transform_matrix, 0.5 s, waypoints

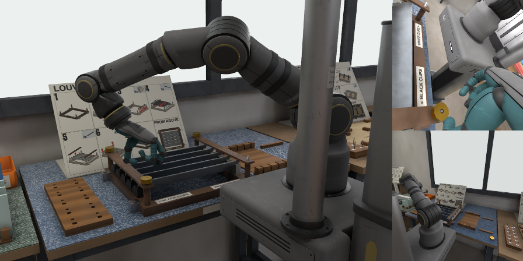R 283 320 118, 0 0 -100, -70 -72 0, 24, tips 13 14 91, 13 64 91, 6 37 62. Base. Camera -466 625 421, 83 -49 -26, -51 -86 -1
matrix: 0.715 -0.699 0.000 0.283 -0.699 -0.715 0.001 0.320 -0.001 -0.001 -1.000 0.118; gripper: 0.024; thumb: 0.013 0.014 0.091; index: 0.013 0.064 0.091; middle: 0.006 0.037 0.062
base: 0.000 0.000 0.000

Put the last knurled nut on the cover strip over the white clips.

matrix: 0.716 -0.699 -0.002 0.283 -0.699 -0.716 0.000 0.321 -0.001 0.001 -1.000 0.125; gripper: 0.028; thumb: 0.014 0.011 0.096; index: 0.013 0.070 0.098; middle: 0.005 0.037 0.070
